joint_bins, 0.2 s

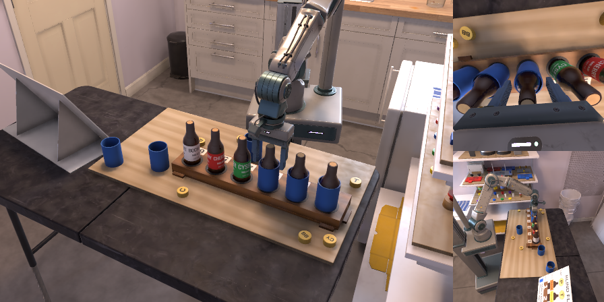R joints -33 33 -44 95 26 62 -2, 582 9 135, 1 0 -100, -29 -96 0, 69. Torso joints 547. Base. Camera 1541 107 851, -79 -18 -58, -22 98 -1

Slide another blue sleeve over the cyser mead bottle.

120 118 120 126 122 139 132 160 128 128 128 128
